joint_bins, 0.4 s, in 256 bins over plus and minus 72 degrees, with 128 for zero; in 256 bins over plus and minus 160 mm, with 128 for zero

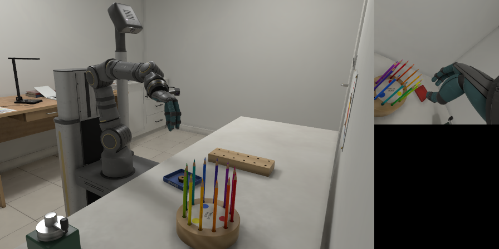R joints -16 -18 -25 106 -48 38 47, 475 -163 1043, 35 -25 -90, 75 -51 43, 25, tips 13 21 104, 20 58 105, 5 58 105. Torso joints 355. Base. Camera 891 -728 1252, -52 80 -28, 83 55 3

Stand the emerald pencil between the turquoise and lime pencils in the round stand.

133 121 139 135 118 137 141 80 128 128 128 128 128 128 128 128 128 128 128 128 128
